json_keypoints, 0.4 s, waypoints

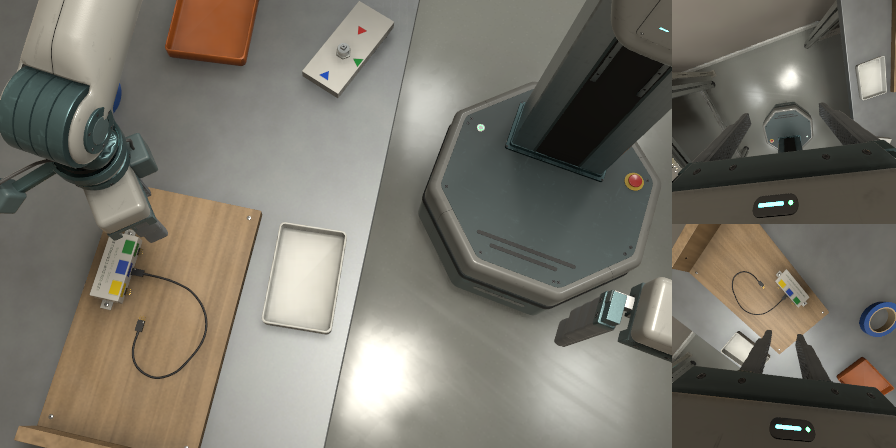R 590 -580 1041, -1 0 -100, -68 -74 0, 45. L 572 -36 1160, 0 0 -100, 0 -100 0, 128. Camera 731 -280 1781, -27 -11 -96, -37 93 0
{"right": {"points": [590.8, -580.6, 1160.9, 612.0, -556.4, 1040.8, 567.9, -604.4, 1041.0]}, "left": {"points": [572.6, -36.5, 1279.8, 572.4, -110.3, 1159.6, 572.3, 37.7, 1159.9]}}

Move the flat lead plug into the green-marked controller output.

{"right": {"points": [638.0, -608.4, 1079.6, 668.5, -597.2, 959.6, 607.3, -619.6, 959.6]}, "left": {"points": [572.1, -36.6, 1279.9, 572.1, -110.4, 1159.8, 571.9, 37.6, 1160.0]}}
